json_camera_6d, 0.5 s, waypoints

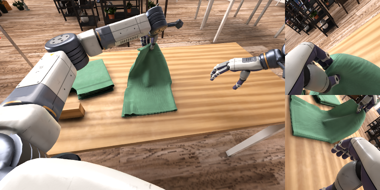R 360 -57 555, -12 58 80, -88 -44 19, 85, tips 15 -3 124, 21 97 125, 4 97 125, -12 97 121, -28 97 106. L 46 -260 681, -2 52 86, 13 85 -51, 4, tips 16 -38 124, 21 -56 125, 4 -57 125, -13 -52 122, -28 -53 109. Base. Head 22 50. Camera 541, 0 -64 -77
{"right": {"position": [0.360, -0.057, 0.555], "rotation": [-0.464, 0.680, -0.568, -0.877, -0.443, 0.186], "gripper": 0.085, "thumb": [0.015, -0.003, 0.124], "index": [0.021, 0.097, 0.125], "middle": [0.004, 0.097, 0.125], "ring": [-0.012, 0.097, 0.121], "little": [-0.028, 0.097, 0.106]}, "left": {"position": [0.046, -0.260, 0.681], "rotation": [0.991, -0.102, 0.083, 0.130, 0.851, -0.509], "gripper": 0.004, "thumb": [0.016, -0.038, 0.124], "index": [0.021, -0.056, 0.125], "middle": [0.004, -0.057, 0.125], "ring": [-0.013, -0.052, 0.122], "little": [-0.028, -0.053, 0.109]}, "base": [0.000, 0.000, 0.000], "head": [0.383, 0.872]}

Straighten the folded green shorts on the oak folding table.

{"right": {"position": [0.360, -0.057, 0.555], "rotation": [-0.464, 0.680, -0.568, -0.877, -0.443, 0.186], "gripper": 0.085, "thumb": [0.015, -0.003, 0.125], "index": [0.021, 0.097, 0.125], "middle": [0.004, 0.097, 0.125], "ring": [-0.012, 0.098, 0.121], "little": [-0.027, 0.097, 0.106]}, "left": {"position": [0.077, -0.130, 0.606], "rotation": [0.986, -0.130, 0.108, 0.158, 0.937, -0.312], "gripper": 0.000, "thumb": [0.016, -0.049, 0.119], "index": [0.021, -0.049, 0.122], "middle": [0.005, -0.055, 0.124], "ring": [-0.013, -0.052, 0.121], "little": [-0.028, -0.053, 0.109]}, "base": [0.000, 0.000, 0.000], "head": [0.383, 0.872]}
